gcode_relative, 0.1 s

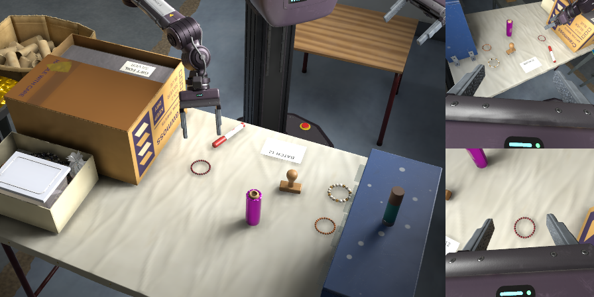R 421 -461 887, 58 -15 -80, -23 -97 2, 84. L 494 96 1138, 16 -82 -55, -97 -23 6, 110. Camera 1508 -808 1958, -66 25 -71, 36 93 -1

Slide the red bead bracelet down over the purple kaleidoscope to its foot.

T1 G91 G1 X-0.2 Y-2.7 Z-14.8 A0.8 B1.9 C-3.0 S84.0
